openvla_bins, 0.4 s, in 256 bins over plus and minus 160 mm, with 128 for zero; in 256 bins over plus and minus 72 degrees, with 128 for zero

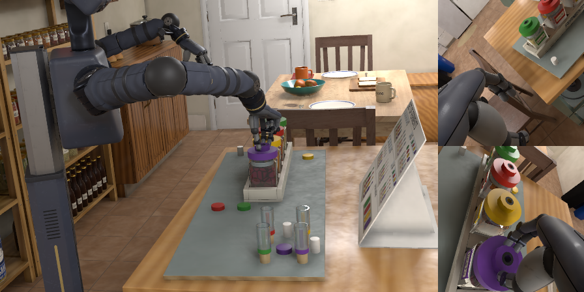R 125 -7 1791, 7 96 27, 49 -27 83, 35, tips 13 21 124, 24 72 126, 5 70 125, -10 42 57, -22 41 52. L -83 -274 2362, 9 96 28, -89 -5 45, 56, tips 16 -11 124, 23 -82 126, 6 -82 125, -10 -40 66, -21 -39 59. Base. Camera 669, -8 -96 -28

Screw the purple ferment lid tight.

128 129 129 132 180 143 52 128 128 128 128 128 128 128 128 128 128 128 128 128 128 128 128 128 128 128 128 128 148 128 128 128 128 128 128 128 128 128 128 128 128 128 128 128 128 128 128
